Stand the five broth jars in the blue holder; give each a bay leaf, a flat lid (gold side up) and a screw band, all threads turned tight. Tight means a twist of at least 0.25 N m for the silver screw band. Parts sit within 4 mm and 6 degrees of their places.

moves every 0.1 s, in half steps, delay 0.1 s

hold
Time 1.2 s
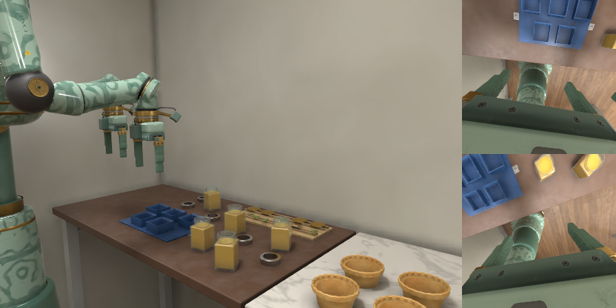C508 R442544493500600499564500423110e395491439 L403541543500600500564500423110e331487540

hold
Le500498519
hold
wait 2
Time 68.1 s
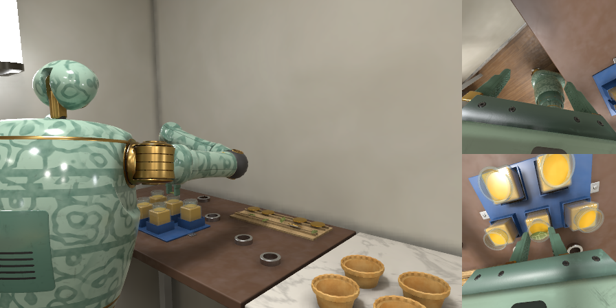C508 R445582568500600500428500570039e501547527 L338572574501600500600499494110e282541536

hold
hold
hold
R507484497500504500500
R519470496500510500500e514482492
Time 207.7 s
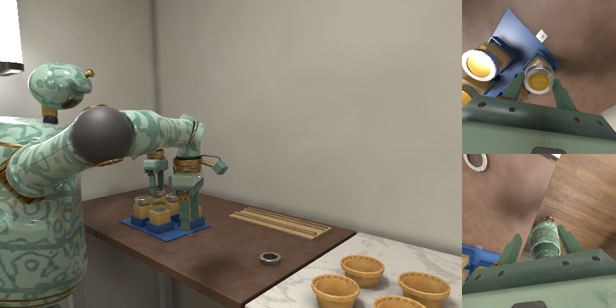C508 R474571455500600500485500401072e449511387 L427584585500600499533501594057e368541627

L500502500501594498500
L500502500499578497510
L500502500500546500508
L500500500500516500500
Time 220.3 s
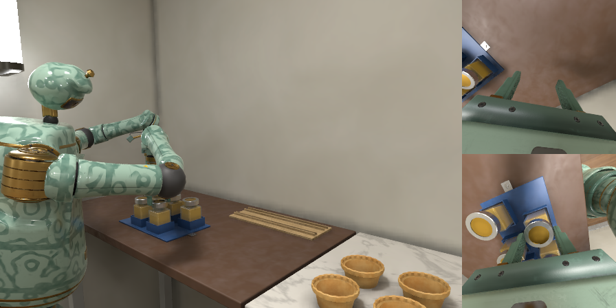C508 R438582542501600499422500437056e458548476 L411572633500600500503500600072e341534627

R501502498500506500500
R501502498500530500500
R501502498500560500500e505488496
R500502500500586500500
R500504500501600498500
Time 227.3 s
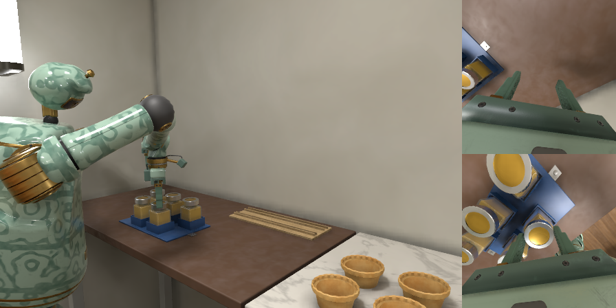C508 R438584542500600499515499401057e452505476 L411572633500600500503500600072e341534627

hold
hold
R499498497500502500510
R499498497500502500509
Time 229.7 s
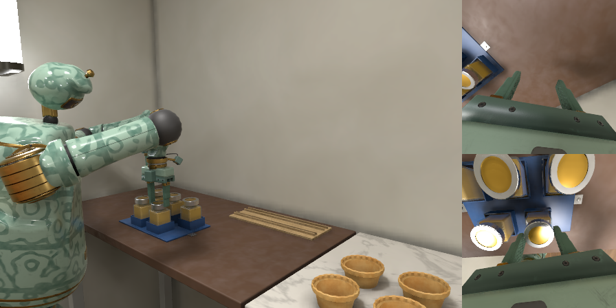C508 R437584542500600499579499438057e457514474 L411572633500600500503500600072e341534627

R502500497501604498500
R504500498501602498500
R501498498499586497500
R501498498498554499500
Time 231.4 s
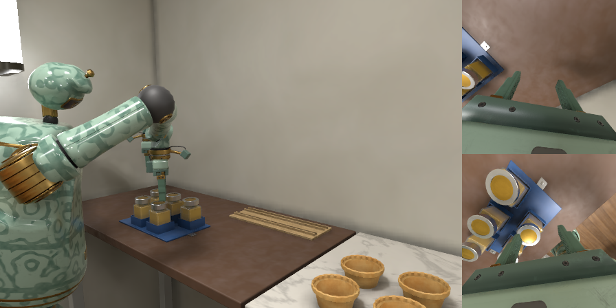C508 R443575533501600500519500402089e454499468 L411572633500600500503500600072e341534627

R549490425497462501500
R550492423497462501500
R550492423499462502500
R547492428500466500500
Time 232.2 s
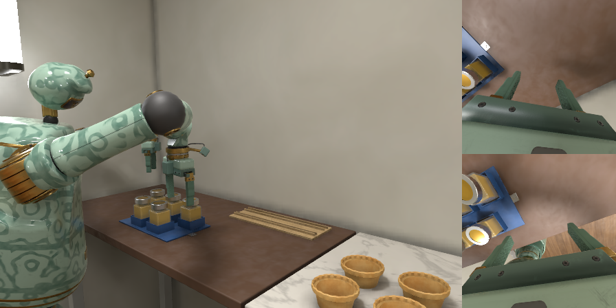C508 R461571507501600500560500420110e464504436 L411572633500600500503500600072e341534627

hold
R498500499
hold
hold
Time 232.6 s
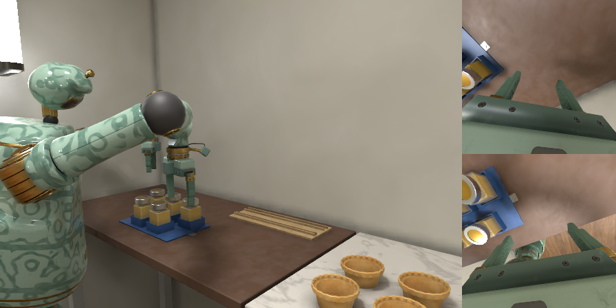C508 R461571507501600500560499420110e464504436 L411572633500600500503500600072e341534627

hold
hold
hold
hold
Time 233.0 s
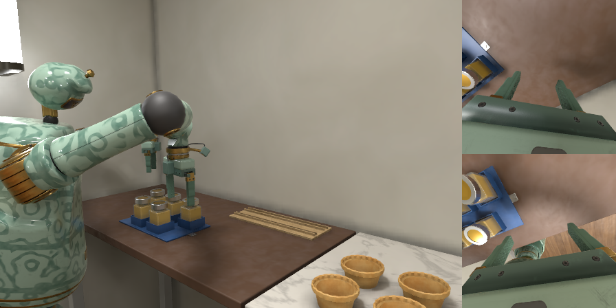C508 R461571507501600500560499420110e464504436 L411572633500600500504500600072e341534627

done
